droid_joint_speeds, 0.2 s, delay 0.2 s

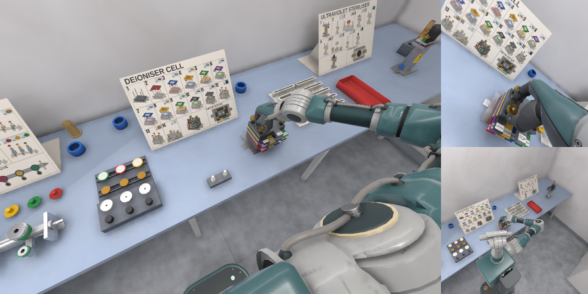R joints 28 82 -53 105 50 -35 40, 485 -397 133, 1 -1 -100, 100 -2 1, 16, tips 15 30 124, 24 59 125, 7 62 125, -10 41 58, -21 40 52. Torso joints 803. Base. Head -27 55. Camera 116 -38 713, 51 -26 -82, -45 -89 0

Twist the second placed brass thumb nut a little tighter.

[-0.04, -0.08, 0.07, 0.10, -0.36, -0.39, 0.69, 0.99, 0.000, 0.000, 0.000, 0.000, 0.000, 0.000, 0.000, -0.005, -0.005, -0.002, 0.005, -0.005, 0.000, 0.000, 0.000, 0.000, 0.000, 0.000, 0.00, 0.00, 0.00]
